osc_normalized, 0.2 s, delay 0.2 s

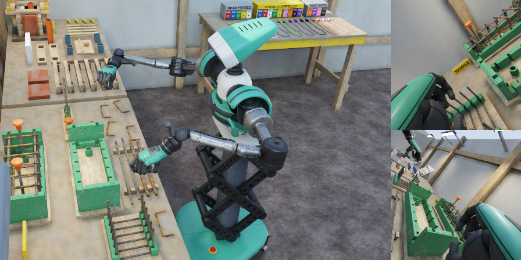R 577 -301 239, 26 51 -82, 37 73 57, 9, tips 18 30 106, 18 64 108, 6 43 74, -10 40 66, -21 39 60. L 501 379 248, 19 2 -98, -98 -6 -19, 15, tips 17 -25 106, 17 -68 108, 6 -44 74, -10 -40 66, -21 -39 59. Base. Camera 696 1618 1284, -25 -80 -55, -97 25 7

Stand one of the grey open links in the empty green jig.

[0.000, 0.000, 0.000, 0.000, 0.000, 0.000, 0.81, 0.000, 0.000, 0.000, 0.000, 0.000, 0.000, 0.000, 0.000, 0.000, 0.000, 0.000, 0.000, 0.000, 0.000, 0.000, 0.001, 0.000, -0.099, 0.000, 0.000, 0.000, 0.67, 0.000, 0.000, 0.000, 0.000, 0.000, 0.000, 0.000, 0.000, 0.000, 0.000, 0.000, 0.000, 0.000, 0.000, 0.000, 0.000, 0.000, 0.000]
